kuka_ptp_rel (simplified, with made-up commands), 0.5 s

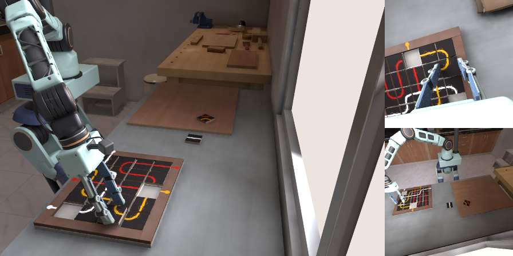R joints 71 62 25 63 -6 47 -57, 463 -541 55, 34 1 -94, 1 -100 -1, 54. Torso joints 356. Base. Camera 761 -1087 573, -17 88 -45, 98 19 2

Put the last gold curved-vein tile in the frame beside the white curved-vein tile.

PTP_REL {A1 -0.10, A2 0.61, A3 -0.13, A4 0.15, A5 -0.06, A6 -0.76, A7 -0.09}
GRIP(47.3)
